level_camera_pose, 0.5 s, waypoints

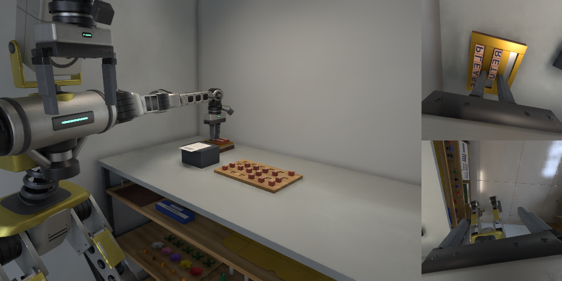R -215 60 490, 0 100 0, -45 0 -89, 110. L 20 341 1380, 0 100 0, -68 0 -74, 25. Base. Camera 396, 0 25 97, 100 0 0
R446515373500600500455500411110 L505585595500600500432500426025 B500500500

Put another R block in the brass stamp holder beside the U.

R446515372 L510580582500600500433500426025
